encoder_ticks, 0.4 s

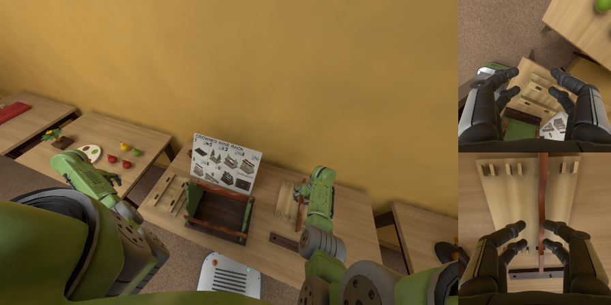R joints 18 -4 48 41 147 104 -127, 490 -332 88, -1 0 -100, -23 -97 1, 27, tips 18 -21 147, 18 21 146, -18 21 146, -18 -21 147. L joints 61 8 45 51 132 132 -91, 320 621 215, 0 0 -100, 95 31 0, 51, tips 18 33 147, 18 -34 147, -18 -34 147, -18 34 147. Torso joints 826. Base. Camera 107 13 916, 61 10 -79, 17 -99 0
2254,2001,2599,2518,3720,3234,598,27,18,-21,147,18,21,146,-18,21,146,-18,-21,147,2739,2143,2562,2630,3547,3553,1010,51,18,33,147,18,-34,147,-18,-34,147,-18,34,147,826,0,0,2048

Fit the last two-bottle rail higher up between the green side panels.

2275,2019,2579,2509,3730,3206,587,27,18,-22,147,18,21,147,-18,21,146,-18,-22,147,2739,2143,2562,2630,3547,3552,1010,52,18,34,147,18,-35,147,-18,-35,147,-18,35,147,826,0,0,2048
